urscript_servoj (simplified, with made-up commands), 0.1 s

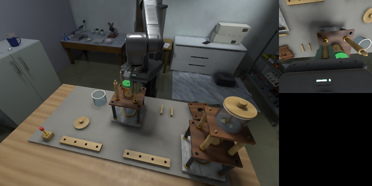R joints -40 31 87 0 62 17, 468 252 252, 0 0 -100, 39 -92 0, 16. Torso joints 473. Base. Camera 837 521 655, -62 -41 -67, -57 82 2
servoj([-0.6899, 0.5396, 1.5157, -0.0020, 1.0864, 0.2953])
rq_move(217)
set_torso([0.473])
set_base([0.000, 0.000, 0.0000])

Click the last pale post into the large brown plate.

servoj([-0.6885, 0.5478, 1.5186, -0.0020, 1.0752, 0.2938])
rq_move(254)
